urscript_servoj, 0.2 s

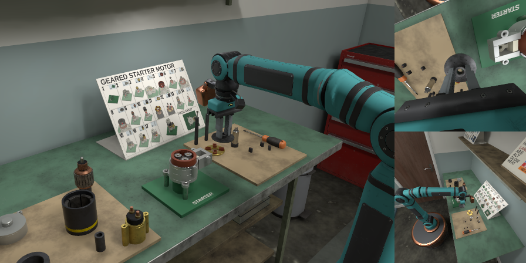R joints 19 -8 103 0 84 -4, 550 -168 143, 0 -1 -100, 26 97 -1, 25. Base. Camera 8 739 654, 52 -73 -44, -80 -59 4
servoj([0.3281, -0.1351, 1.8004, -0.0072, 1.4738, -0.0673])
rq_move(198)
set_base([0.000, 0.000, 0.0000])

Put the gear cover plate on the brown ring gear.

servoj([0.2093, -0.1496, 1.7813, -0.0026, 1.5084, -0.0312])
rq_move(224)
set_base([0.000, 0.000, -0.0002])
